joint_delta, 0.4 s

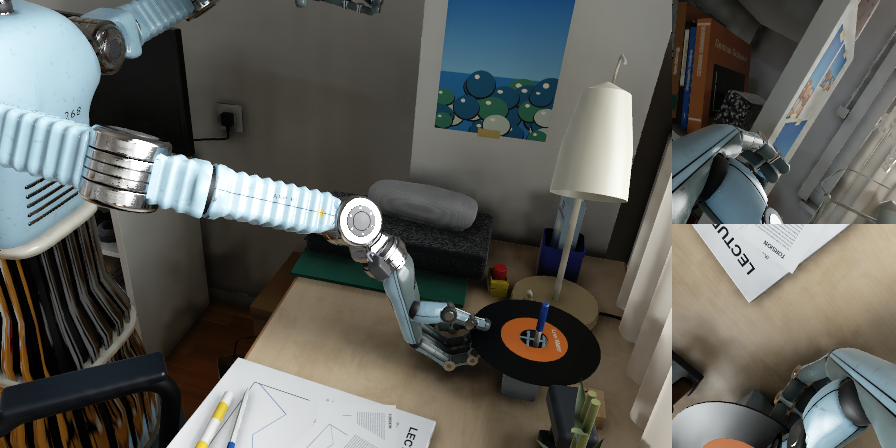R joints 94 25 -100 41 77 -32 -137, 842 -57 74, 98 18 2, 3 -2 -100, 16, tips 16 73 127, 25 106 128, 6 105 127, -11 106 123, -28 109 106. L joints 11 95 33 133 57 -57 130, 535 250 452, 55 -76 -35, -82 -58 -3, 108, tips 16 -23 126, 25 -155 127, 6 -155 127, -11 -156 122, -28 -156 103. Torso joints 284. Camera 841 -739 642, -25 82 -52, 95 30 1

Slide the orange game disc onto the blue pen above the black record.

R500502500502500500500501t500500500i500501500m500501500r500500500l500499500
